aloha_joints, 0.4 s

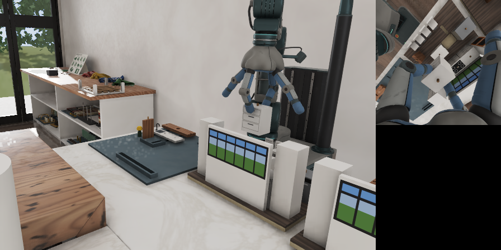R joints -19 -12 -6 85 -3 101 34, 459 199 231, 0 -1 -100, 100 -1 0, 43, tips 0 -31 157, 122 0 139, 0 31 157, -121 0 140. Torso joints 595. Base. Camera 1131 688 404, -63 -73 -28, -76 65 3
[-0.330, -0.204, -0.106, 1.480, -0.044, 1.768, 0.586, 0.27, 0.000, -0.031, 0.157, 0.122, 0.000, 0.139, 0.000, 0.031, 0.157, -0.121, 0.000, 0.140, 0.595, 0.000, 0.000, 0.000]

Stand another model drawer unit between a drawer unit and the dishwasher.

[-0.466, -0.218, -0.026, 1.542, -0.087, 1.622, 0.775, 0.17, 0.000, -0.022, 0.154, 0.123, 0.000, 0.139, 0.000, 0.015, 0.151, -0.121, 0.000, 0.140, 0.595, 0.000, 0.000, 0.000]
